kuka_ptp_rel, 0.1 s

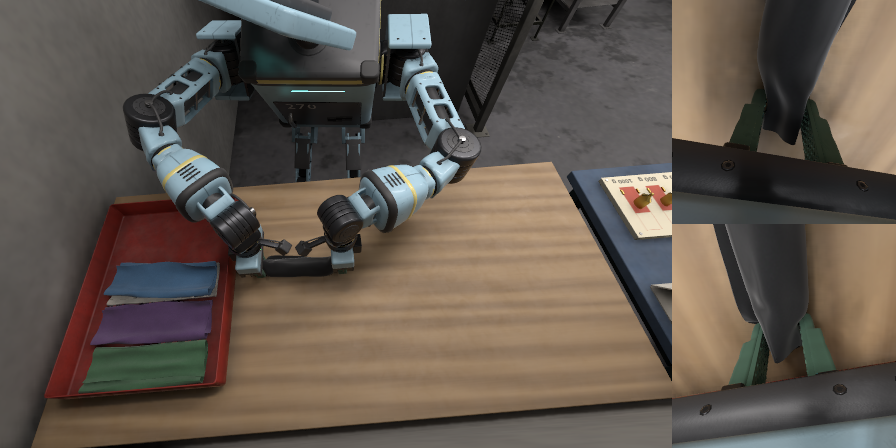R joints 136 17 -111 72 -72 78 -47, 611 -105 864, 0 -1 -100, 99 14 0, 29. L joints 119 20 -83 78 -94 95 -24, 588 96 862, 0 -1 -100, -99 -14 0, 32. Torso joints 328. Base. Camera 907 130 1597, -50 -6 -86, -6 100 -4

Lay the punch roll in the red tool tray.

R: PTP_REL {A1 0.02, A2 0.04, A3 0.00, A4 0.08, A5 -0.01, A6 -0.03, A7 0.03}
R: GRIP(26.1)
L: PTP_REL {A1 -0.02, A2 0.10, A3 0.03, A4 0.19, A5 -0.10, A6 -0.16, A7 0.09}
L: GRIP(29.6)
